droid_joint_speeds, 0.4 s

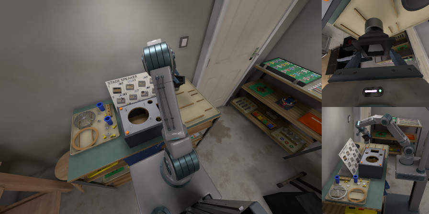R joints 3 39 -19 80 -29 75 114, 555 -277 1127, -33 -56 -76, 85 -53 1, 86. Torso joints 592. Base. Camera -7 118 1598, 58 -27 -77, -42 -91 0

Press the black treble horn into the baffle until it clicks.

[-0.17, -0.09, -0.10, 0.09, 0.28, 0.45, 0.56, 0.31, 0.000, 0.000, 0.000, 0.000]
